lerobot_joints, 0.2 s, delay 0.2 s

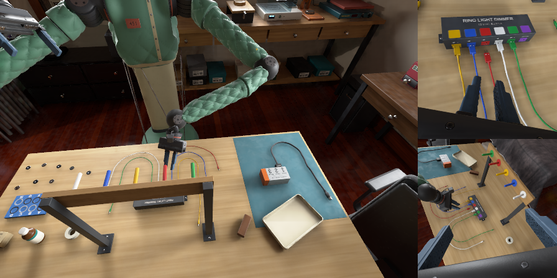R joints 48 58 -13 134 -100 86 -12, 632 -283 1298, 61 48 -63, 79 -46 41, 110. L joints 63 36 -91 111 -155 55 60, 758 -13 812, 60 -35 -72, -51 -86 -2, 21. Torso joints 712. Camera 1278 30 1533, -65 17 -74, 26 96 -1
{"right_j1.pos": 47.7, "right_j2.pos": 57.7, "right_j3.pos": -12.7, "right_j4.pos": 133.9, "right_j5.pos": -99.6, "right_j6.pos": 85.5, "right_j7.pos": -12.1, "right_grip.pos": 100, "left_j1.pos": 63.0, "left_j2.pos": 36.2, "left_j3.pos": -91.2, "left_j4.pos": 110.6, "left_j5.pos": -155.4, "left_j6.pos": 55.0, "left_j7.pos": 60.2, "left_grip.pos": 19, "t1.pos": 712.2}

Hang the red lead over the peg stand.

{"right_j1.pos": 47.9, "right_j2.pos": 57.6, "right_j3.pos": -12.7, "right_j4.pos": 133.8, "right_j5.pos": -99.4, "right_j6.pos": 85.6, "right_j7.pos": -12.1, "right_grip.pos": 100, "left_j1.pos": 68.6, "left_j2.pos": 42.3, "left_j3.pos": -98.0, "left_j4.pos": 114.5, "left_j5.pos": -144.1, "left_j6.pos": 41.5, "left_j7.pos": 43.5, "left_grip.pos": 19, "t1.pos": 710.5}
